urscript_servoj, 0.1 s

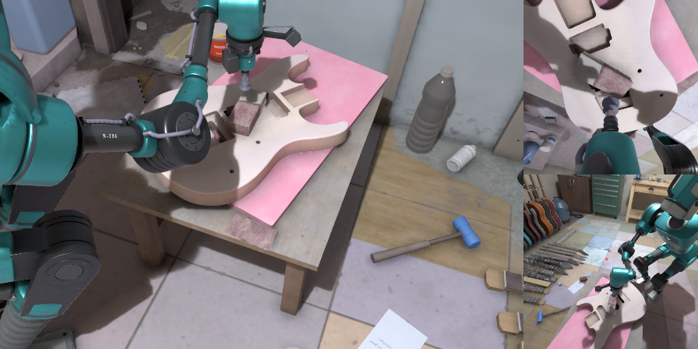R joints 97 -8 -55 72 37 -107 59, 582 72 455, 1 0 -100, 0 -100 0, 40. Torso joints 60. Camera 270 -629 1097, 29 57 -76, 91 -42 3
servoj([1.6967, -0.1483, -0.9682, 1.2620, 0.6489, -1.8680, 1.0337])
rq_move(0)
set_torso([0.060])

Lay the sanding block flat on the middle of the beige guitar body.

servoj([1.7385, -0.0744, -1.0063, 1.4290, 0.7728, -1.9521, 1.1439])
